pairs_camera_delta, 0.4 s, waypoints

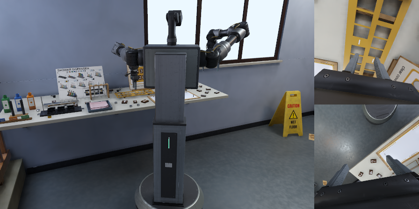R 453 -297 1887, 1 94 34, -100 -3 9, 110. L -217 -167 2146, 1 94 34, -38 -31 87, 45. Base. Camera 646, -1 -94 -34

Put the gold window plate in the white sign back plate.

R: position x=+0 y=+0 z=+0 | L: position x=+1 y=+46 z=+17 rotation rx=+0.1 ry=+0.2 rz=+0.8 | base forward=+0 left=+0 turn_left=+0.0
